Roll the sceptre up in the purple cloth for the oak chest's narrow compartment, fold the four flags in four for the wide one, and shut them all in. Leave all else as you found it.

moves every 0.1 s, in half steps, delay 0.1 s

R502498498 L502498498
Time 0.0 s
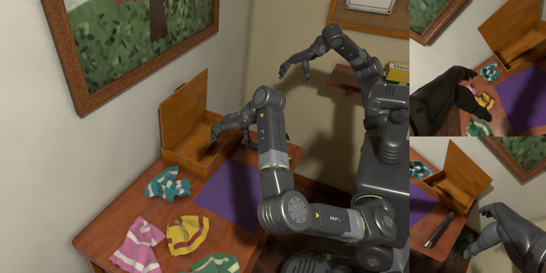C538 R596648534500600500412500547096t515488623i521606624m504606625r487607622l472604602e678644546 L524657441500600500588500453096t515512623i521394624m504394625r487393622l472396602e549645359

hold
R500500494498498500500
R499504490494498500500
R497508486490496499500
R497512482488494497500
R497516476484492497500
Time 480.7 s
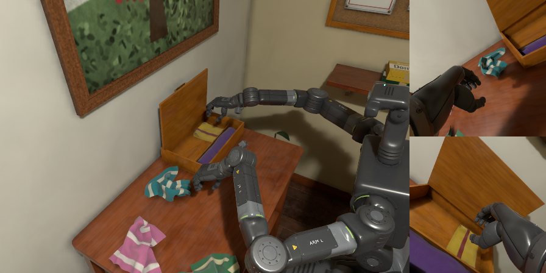C538 R513707548466593514413463533032t515523624i521571625m504570625r487571622l472573609e629680543 L504709439493600503594508468032t515475624i521428625m504429625r487428622l472427609e541682353

R535490456496490492500e515484509 L458528533500464498500t499504501i500500501m500500501
R535490458497490490500 L458528531500464500500i500498501m500499501
R535490458497488490500 L458528529500466500500
R535492454497488490500 L458528531500466498500t500502500e498502572
R537498448497486490500 L464524526500472498500
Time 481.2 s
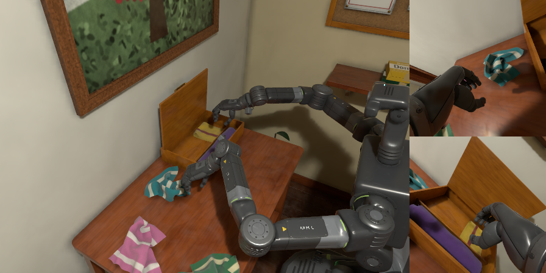C538 R521705536472596508408471525034t515522624i521571625m504571625r487572622l472574609e634677546 L492717448495600500600505500032t515477625i521429626m504429626r487429622l472427609e538684372

R540504438499482490500 L475518520500478500500
R542510430499478490500 L479516515500482498500
R542514428499478490500 L481514511500484498500
R541516426499478488500e506494502 L483514511502486498500
R541518426499478488500 L483516513502486498500
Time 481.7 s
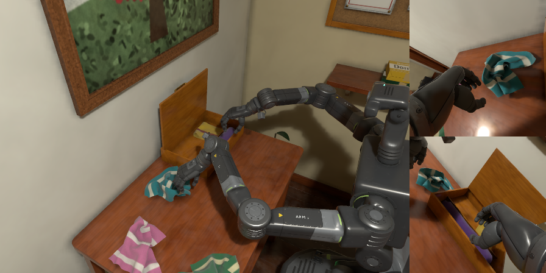C538 R532707520480598503403479509034t515522624i521571625m504571625r487572622l472574609e638677548 L484723454498600499598502521033t515477624i521429626m504429626r487429622l472427609e539685385

R543516426499478488500 L483514513500486498500
R542516430499478488500 L485514511500486498500
R534512442499482490500 L490512507500490498500
R525508457500488494500 L492508505500492498500
R514504475500492496500
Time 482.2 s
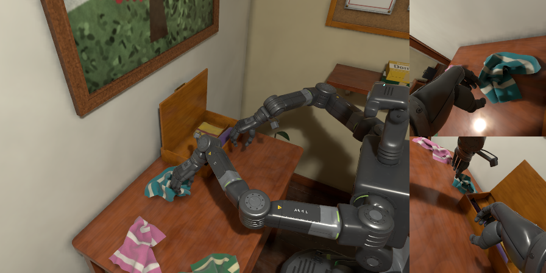C538 R543712502490599499401490491034t515522624i521571625m504571625r487572622l472574609e638676548 L480727457500600500595500532033t515477624i521429626m504429626r487429622l472427609e540686394

hold
L502498498
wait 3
R500498498
L500496496
R500498498
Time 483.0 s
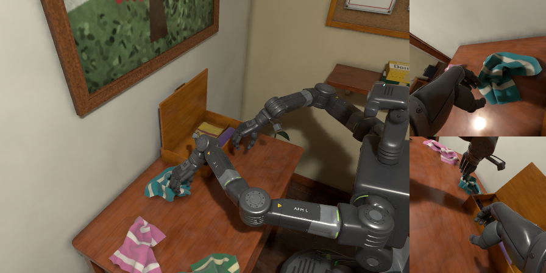C538 R544713499491600499401491487034t515522624i521571625m504571625r487572622l472574609e637676548 L479728457501600500594499534033t515478624i521429626m504429626r487429622l472427609e541686396

hold
hold
hold
L502500508
L501502518502498500500
L500502530
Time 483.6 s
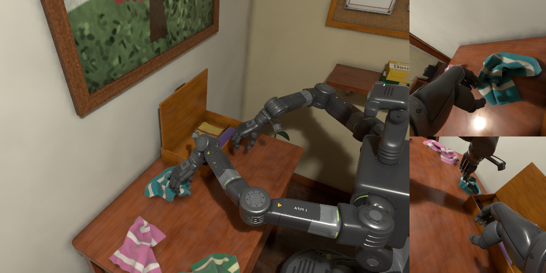C538 R544713499491600499401491487034t515522624i521571625m504571625r487572622l472574609e637676547 L479728458501600500594499534033t515477624i521429626m504429626r487429622l472427609e541686397

L500502538500498502500
L501502542500498502500
L499504542500496500500
L498508540
L500512538
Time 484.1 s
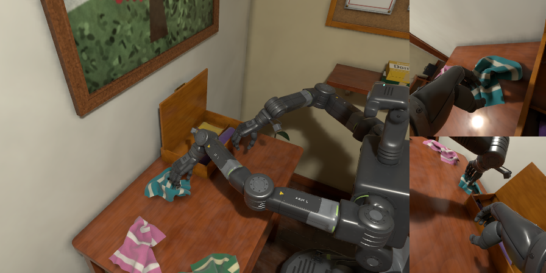C538 R544713499491600499401491487034t515522624i521571625m504571625r487572622l472574609e637676547 L478730469501600500593499537033t515478624i521429626m504429626r487429622l472427609e546685410

L503522524500498502500
L503534512
L502542500
L500540496
L502532496
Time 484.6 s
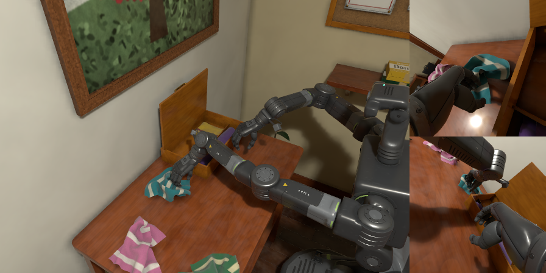C538 R544713499491600499401491487034t515522624i521571625m504571625r487572622l472574609e637676547 L478739474501600500593499538033t515478624i521429626m504429626r487429622l472427609e553687423

L504522496
L504512496
hold
hold
Lt500497500i500503500m500503500r500503500l500503500
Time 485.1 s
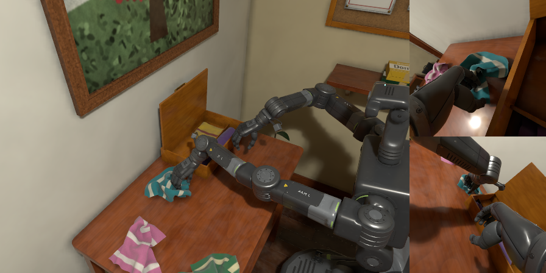C538 R544713499491600499401491487034t515522624i521571625m504571625r487572622l472574609e637676547 L478742474500600500593500538033t515477624i521429625m504429625r487429622l472427609e554689424

Lt500495500i500505500m500505500r500505500l500505500
Li500505500m500505500r500505500l500505500
Lt500495500i500506500m500505500r500506500l500505500
Lt500495500i500506500m500505500r500505500l500505500
Li500506500m500505500r500506500l500505500
Lt501495500i500506500m500505500r500506500l500505500
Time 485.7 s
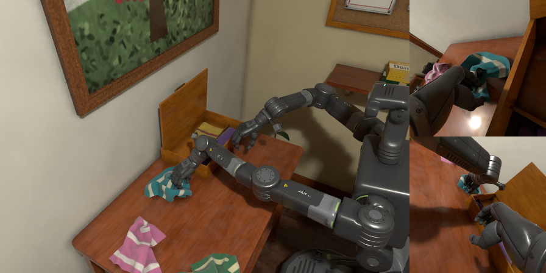C538 R544713499491600499401491487034t515522624i521571625m504571625r487572622l472574609e637677547 L478742474499600500593500538022t514472624i521435626m504436625r487436622l472434609e554689424

Lt501495500i500506500m500505500r500506500l500505500
Lt500495500i500506500m500505500r500506500l500505500
Lt500495500i500506500m500505500r500506500l500505500
L504508496t500494500i500507500m500505500r500506500l500505500
Lt500494500i500507500m500505500r500506500l500505500
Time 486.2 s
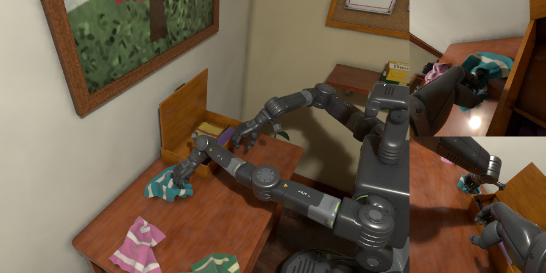C538 R544713499491600499401491487034t515522624i521571625m504571625r487572622l472574609e637676547 L478742474499600500593500538008t515466625i521443626m504444626r487445622l472442609e554689424

Lt500494500i500508499m500506500r500506499l500505500
Lt500494500i500508498m500506500r500505499l500505500
Lt500497499m500506499l501505500
Lt501489496i499509497m501503498
Lt502480493i498513495m501505497
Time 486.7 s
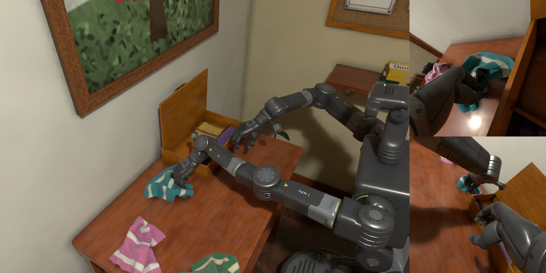C538 R544713499491600499401491487034t515522624i521571625m504571625r487572622l472574609e637676547 L477741474500600500593500538000t515463626i521448626m504449626r487452621l472449609e555689424

Lt502473489i498516493m501506496l500501500
hold
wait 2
L502508496
hold
hold
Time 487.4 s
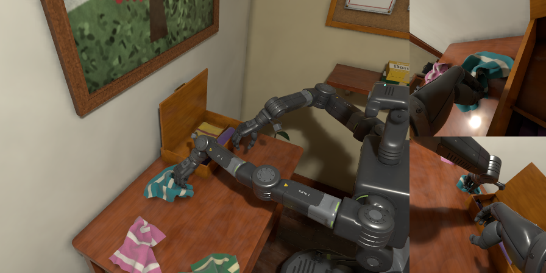C538 R544713499491600499401491487034t515522624i521571625m504571625r487572622l472574609e637676547 L478742474500600500593500538000t515462625i522449626m504449626r487453621l472451609e555689424

hold
L502508496
hold
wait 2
L500508496
hold
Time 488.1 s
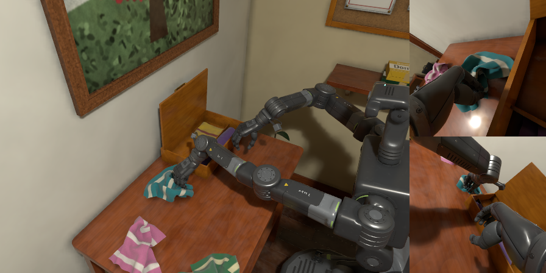C538 R544713499491600499401491487034t515522624i521571625m504571625r487572622l472574609e637676547 L478742474500600500593500538000t515462625i522449626m504449626r487453621l472451609e555689425

Lt502474490
hold
hold
L502500494
L502490494i497516493
L500476494
